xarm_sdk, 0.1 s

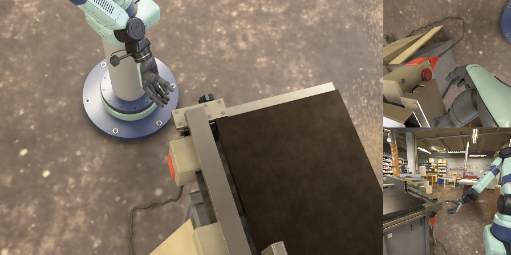R 143 404 858, -9 99 -15, 25 -12 -96, 80, tips 15 -1 125, 21 94 126, 4 94 125, -12 95 122, -27 95 107. Camera 608 890 2295, -29 -23 -93, -72 69 6
arm.set_servo_cartesian([142.9, 404.1, 858.0, -98.6, -13.9, 7.5])
arm.set_gripper_position(709)
arm.move_thumb(15.2, -0.8, 124.5)
arm.move_index(21.1, 94.2, 125.6)
arm.move_middle(3.9, 94.5, 125.4)
arm.move_ring(-12.5, 94.9, 121.9)
arm.move_little(-27.5, 94.7, 107.1)

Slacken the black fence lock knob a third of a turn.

arm.set_servo_cartesian([93.8, 423.4, 833.7, -92.6, 3.6, -3.7])
arm.set_gripper_position(708)
arm.move_thumb(15.3, -0.3, 124.5)
arm.move_index(21.4, 94.2, 125.4)
arm.move_middle(4.0, 94.7, 125.4)
arm.move_ring(-12.5, 95.1, 121.8)
arm.move_little(-27.4, 96.2, 106.5)
